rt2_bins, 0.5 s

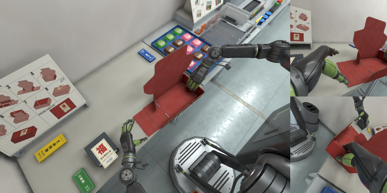R 432 -145 817, -1 1 -100, -19 98 1, 2, tips 17 56 122, 20 75 125, 4 72 125, -12 70 121, -27 84 110. L 435 306 859, 25 -79 -56, -92 -1 -39, 96, tips 16 12 123, 21 -101 126, 4 -106 126, -12 -107 122, -28 -105 102. Base. Camera 249 422 1597, 37 -31 -87, -64 -77 0

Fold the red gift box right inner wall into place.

0 130 124 128 130 127 146 255 128 128 128 128 128 128 128 128 128 128 129 128 128 128 128 128 128 128 128 128 128 0 128 128 128 128 128 128 128 128 128 128 128 128 128 128 128 128 128 128
